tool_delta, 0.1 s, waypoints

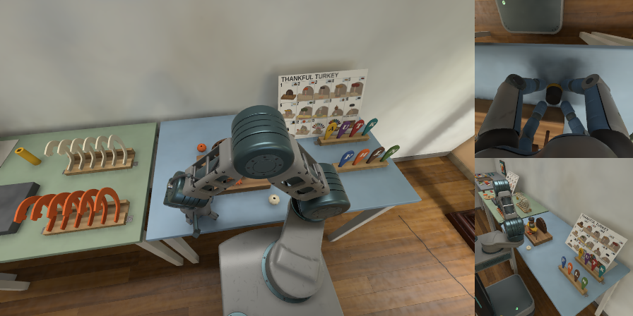R -127 717 282, 9 97 23, -81 -6 58, 46, tips 0 -32 158, 32 0 157, 0 32 158, -33 0 158. Base. Head -7 54. Camera 741, 0 81 59, 100 0 0

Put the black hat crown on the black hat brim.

R500500500499501500491t500505500i496500501m500495500r505500500 B500500500 E501499
